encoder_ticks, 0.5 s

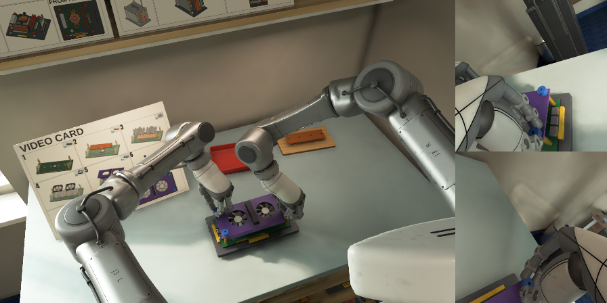R joints 103 25 -127 76 -44 83 12, 531 -85 903, 0 0 -100, -83 -56 0, 7, tips 17 40 133, 25 63 135, 6 62 134, -11 45 62. L joints 73 39 -70 81 119 -87 -92, 605 99 904, 0 0 -100, 83 56 0, 7, tips 17 -39 133, 26 -62 135, 6 -63 135, -11 -45 62. Torso joints 732. Base. Camera 33 223 1734, 67 -19 -72, -31 -95 -3
3216,2331,606,2909,1544,2988,2181,7,17,40,133,25,63,135,6,62,134,-11,45,62,2879,2487,1255,2973,3397,1058,1002,7,17,-39,133,26,-62,135,6,-63,135,-11,-45,62,732,0,0,2048

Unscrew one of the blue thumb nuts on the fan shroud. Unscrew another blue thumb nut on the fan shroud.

3263,2295,612,2977,1377,2977,1991,0,19,62,123,23,50,130,6,52,129,-11,46,60,2848,2589,1243,3118,3349,1302,1325,0,17,-56,127,23,-54,132,6,-54,131,-11,-46,60,731,0,0,2048
